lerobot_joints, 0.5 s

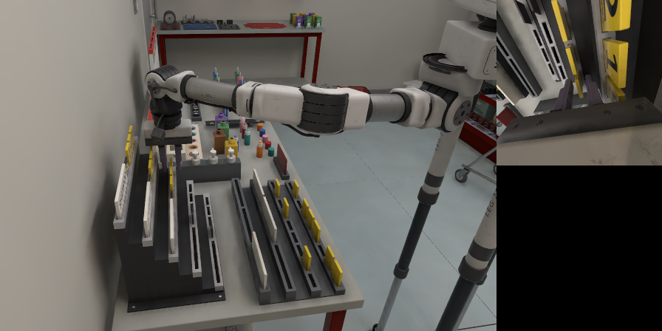R joints -35 99 97 63 79 88 50, 889 43 145, 0 -1 -100, 98 22 0, 24. Torso joints 664. Base. Camera 661 870 656, 3 -86 -52, -100 -5 3
{"j1.pos": -35.3, "j2.pos": 98.5, "j3.pos": 96.6, "j4.pos": 62.8, "j5.pos": 78.8, "j6.pos": 87.6, "j7.pos": 50.4, "grip.pos": 22, "t1.pos": 664.2, "forward.pos": 0.0, "left.pos": 0.0, "turn_left.pos": 0.0}

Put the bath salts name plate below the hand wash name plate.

{"j1.pos": -35.3, "j2.pos": 99.8, "j3.pos": 95.8, "j4.pos": 62.5, "j5.pos": 78.0, "j6.pos": 89.0, "j7.pos": 50.6, "grip.pos": 22, "t1.pos": 664.3, "forward.pos": 0.2, "left.pos": 0.1, "turn_left.pos": 0.0}
